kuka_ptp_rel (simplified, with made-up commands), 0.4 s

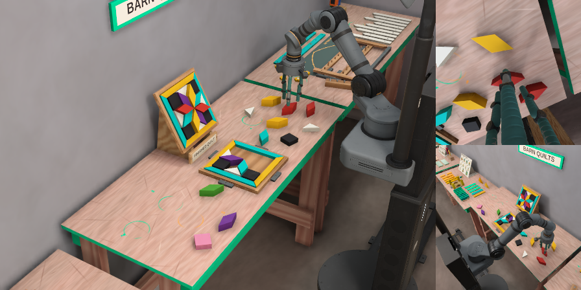R joints 46 -28 39 96 -13 53 -46, 547 -236 68, 0 0 -100, 24 -97 0, 57. Torso joints 763. Base. Camera -422 1917 1377, 44 -70 -55, -85 -53 0

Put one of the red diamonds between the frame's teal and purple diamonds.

PTP_REL {A1 0.06, A2 -0.14, A3 0.17, A4 0.55, A5 0.16, A6 -1.06, A7 0.71}
